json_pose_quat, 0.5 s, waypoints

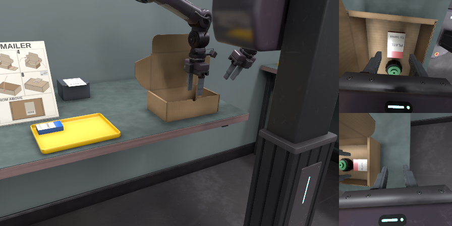R 413 -235 133, 41 22 -89, 11 -98 -19, 34. L 422 -56 91, 1 0 -100, -100 0 -1, 62. Base. Camera -514 631 447, 79 -48 -37, -50 -86 4
{"right": {"position": [0.413, -0.235, 0.133], "rotation": [0.105, -0.971, -0.031, -0.214], "gripper": 0.034}, "left": {"position": [0.422, -0.056, 0.091], "rotation": [0.001, -0.707, 0.707, -0.003], "gripper": 0.062}, "base": [0.000, 0.000, 0.000]}

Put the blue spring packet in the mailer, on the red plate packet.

{"right": {"rotation": [0.104, -0.971, -0.032, -0.214]}, "left": {"position": [0.419, 0.057, 0.121], "rotation": [0.001, -0.711, 0.703, -0.001]}}
